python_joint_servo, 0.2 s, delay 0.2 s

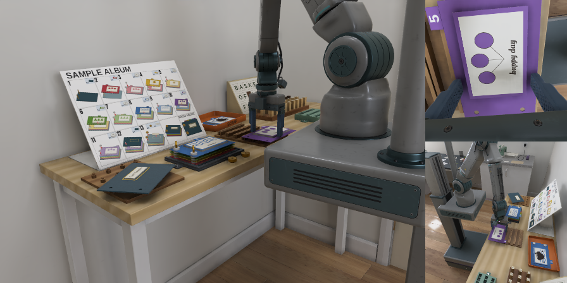R joints 15 32 -14 133 27 18 40, 380 -164 38, 0 1 -100, -100 4 0, 92. Torso joints 510. Base. Camera -169 797 338, 60 -74 -29, -78 -62 -4
arm.servo_j([0.259, 0.552, -0.249, 2.323, 0.467, 0.315, 0.689])
arm.gripper.move(0.092)
torso.move(0.510)
base.move(0.000, 0.000, 0.000)

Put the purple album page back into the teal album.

arm.servo_j([0.266, 0.560, -0.241, 2.323, 0.471, 0.306, 0.684])
arm.gripper.move(0.040)
